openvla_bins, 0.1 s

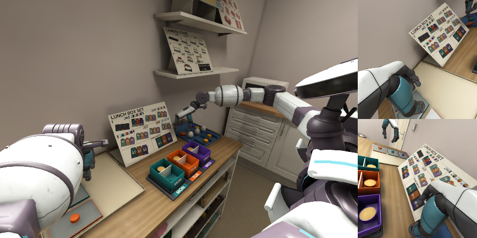R 23 69 1095, -7 94 34, -99 -3 -13, 39, tips 21 17 154, 21 99 155, 9 54 93. L -360 206 635, -7 91 41, 41 40 -82, 43, tips 22 -26 153, 34 -90 155, 9 -90 154. Base. Camera 628, 7 -91 -41

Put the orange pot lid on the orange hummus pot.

131 123 148 127 131 130 84 128 128 128 128 128 128 128 128 128 128 128 128 128 128 128 95 128 128 128 128 128 128 128 128 128 128 128 128
